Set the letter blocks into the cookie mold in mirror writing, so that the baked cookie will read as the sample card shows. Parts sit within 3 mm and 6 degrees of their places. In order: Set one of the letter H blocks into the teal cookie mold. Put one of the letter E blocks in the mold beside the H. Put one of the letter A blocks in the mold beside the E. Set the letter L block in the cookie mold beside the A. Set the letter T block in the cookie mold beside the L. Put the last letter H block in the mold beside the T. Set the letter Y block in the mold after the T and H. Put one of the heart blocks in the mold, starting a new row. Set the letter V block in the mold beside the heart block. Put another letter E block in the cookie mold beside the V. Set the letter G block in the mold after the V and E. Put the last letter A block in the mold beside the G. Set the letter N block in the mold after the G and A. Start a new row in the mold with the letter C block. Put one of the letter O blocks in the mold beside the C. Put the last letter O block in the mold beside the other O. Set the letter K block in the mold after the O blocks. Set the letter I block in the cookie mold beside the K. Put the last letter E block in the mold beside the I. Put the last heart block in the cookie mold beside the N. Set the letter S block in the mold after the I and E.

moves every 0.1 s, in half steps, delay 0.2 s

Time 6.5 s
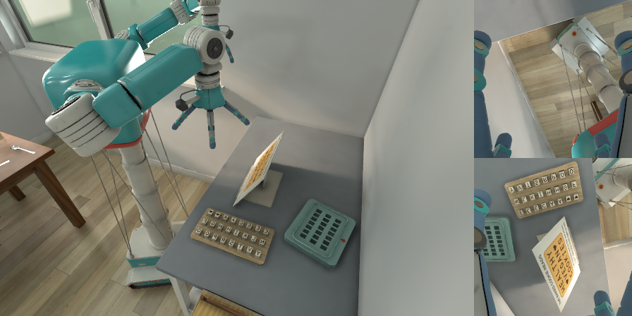C541 R485593393501600500486500599126t500427623i596500609m500572623r404500609e431565351 L476582491500600500514500401126t500573623i573500623m500427623r427500623e441550552

R502498501 B494506559
B493508565
B493510572
B493511578
R501498504 L500498503 B493513584
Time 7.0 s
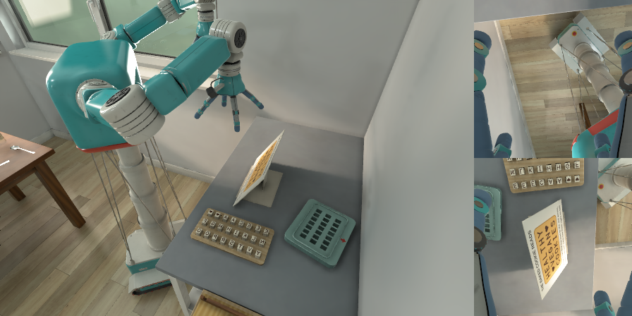C541 R496593411501600500470500595126t500427623i596500609m500572623r404500609e448565359 L470582506500600500531500405126t500573623i573500623m500427623r427500623e428550560

R501498504500498500500 B492515590
B492517592
B492519594
B491522596
B490524597
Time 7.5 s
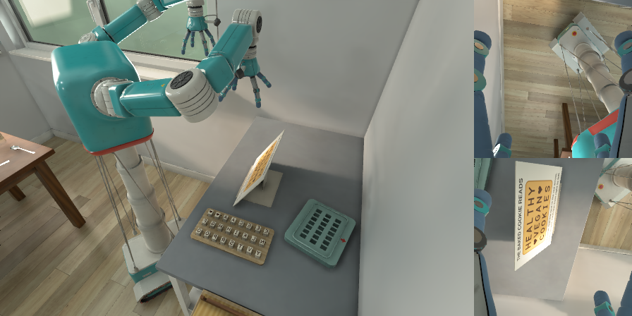C541 R509593447500600501442500582126t500427623i596500609m500572623r404500609e481565385 L456582530500600500558500418126t500573623i573500623m500427623r427500623e398550570

L498498501 B490526604
R496498501 B490529605
L499498502500498500500 B490532601
B490534600
B490537597
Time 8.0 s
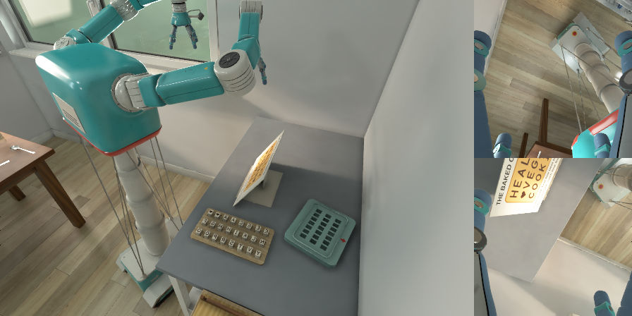C541 R511593484500600501422500563126t500427623i596500609m500572623r404500609e499565412 L437582549500600500578500437126t500573623i573500623m500427623r427500623e374550571

B489540594
B489543591
B489546590
B489548588
B489551582
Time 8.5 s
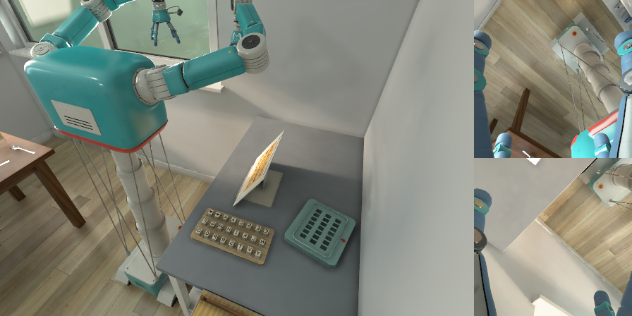C541 R502593524500600501407500536126t500427623i596500609m500572623r404500609e513565452 L412582563500600500594500465126t500573623i573500623m500427623r427500623e345550565

B490553585
B492555589
B494557588
B497558586
B499560582
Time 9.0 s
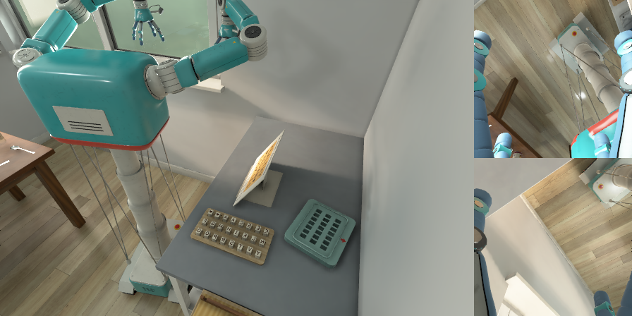C541 R487593550500600501401500512126t500427623i596500609m500572623r404500609e514565488 L390582567500600500599500488126t500573623i573500623m500427623r427500623e322550551

B502561561
R500496500 B504563533
R506498495 L507498497500502500500 B504565517
B503567506
R505496491502502501500 B501567510
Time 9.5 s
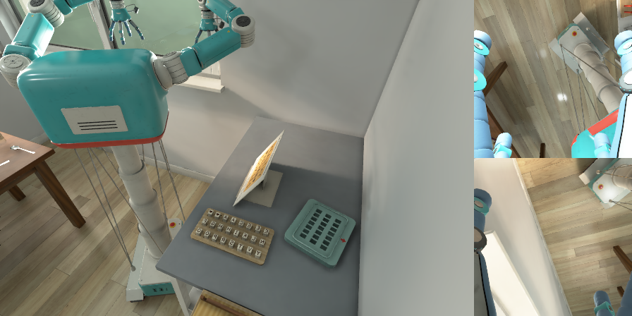C541 R465593577500600500401500488126t500427623i596500609m500572623r404500609e507565521 L367583571500600500599500512126t500573623i573500623m500427623r427500623e305550538

B501567520
R498496496500500500500 B501566526
hold
L496502507500500500500
L510496495
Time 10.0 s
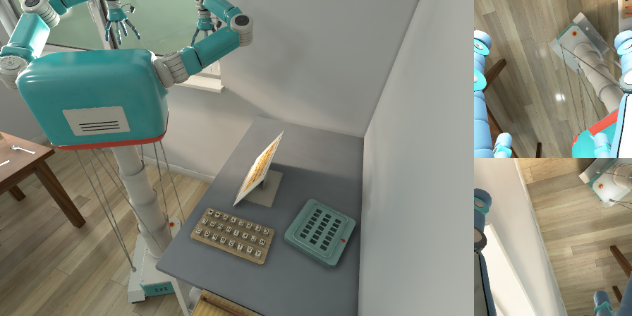C541 R460593579500600501401500485126t500427623i596500609m500572623r404500609e505565526 L363582569500600500599500516126t500573623i573500623m500427623r427500623e302550535

R509494487
hold
hold
R495500506
hold
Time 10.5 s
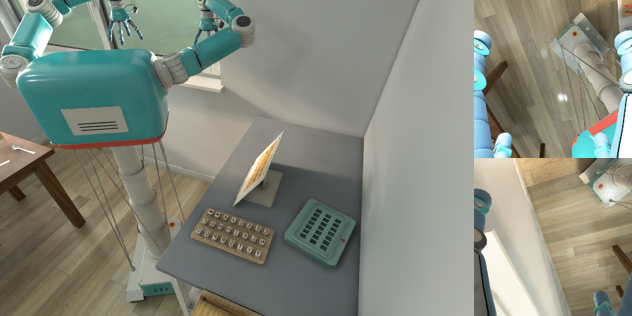C541 R463593576499600501401499487126t500427623i596500609m500572623r404500609e505565524 L365582568500600501599500513126t500573623i573500623m500427623r427500623e303550536

hold
hold
B498500499
B489499496
R493500502 L493498505 B473500479
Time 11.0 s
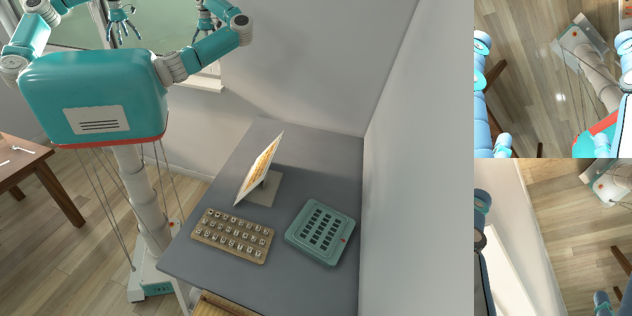C541 R462593579500600501401500487126t500427623i596500609m500572623r404500609e505565526 L364583570500600501599500514126t500573623i573500623m500427623r427500623e302550535

B464502452
R510494475 B457496474
R501494488 B457495464
L494500505 B466495459
B480495467
